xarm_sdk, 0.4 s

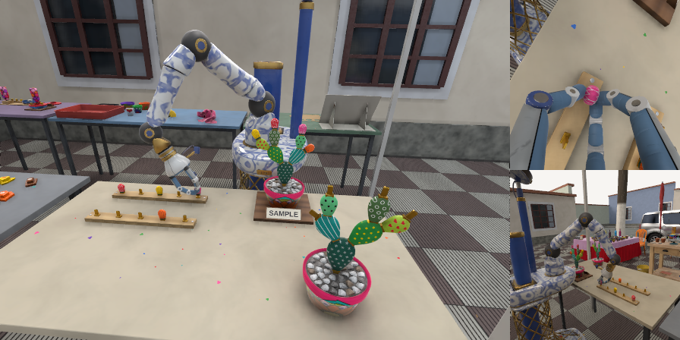R 348 -202 52, -3 55 -83, 100 6 0, 10, tips 0 -21 146, 5 7 144, -7 6 146. Base. Camera 1125 120 506, -90 -12 -41, -14 99 2
arm.set_servo_cartesian([347.7, -201.9, 51.7, 180.0, -33.4, 93.6])
arm.set_gripper_position(59)
arm.move_thumb(0.0, -21.0, 146.3)
arm.move_index(4.9, 6.7, 143.9)
arm.move_middle(-7.5, 5.8, 145.7)
base.move(0.0, 0.0, 0.0)

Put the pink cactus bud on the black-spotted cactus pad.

arm.set_servo_cartesian([357.9, -188.7, 89.7, 180.0, -33.6, 93.7])
arm.set_gripper_position(80)
arm.move_thumb(0.0, 4.7, 131.6)
arm.move_index(-11.7, -13.2, 127.4)
arm.move_middle(16.8, -14.1, 124.5)
